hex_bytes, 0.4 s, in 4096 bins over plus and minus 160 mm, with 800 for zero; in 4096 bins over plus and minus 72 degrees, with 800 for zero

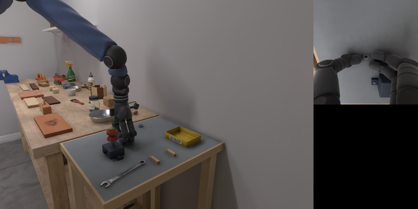R -146 403 784, -1 100 0, 58 0 -82, 20, tips 0 -21 159, 15 24 160, -15 19 160. Base. Camera 405, 0 29 96, 100 -1 0

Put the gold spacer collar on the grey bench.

8037FF6D1800800800DF88008008008007CF7FC80080E805800800800
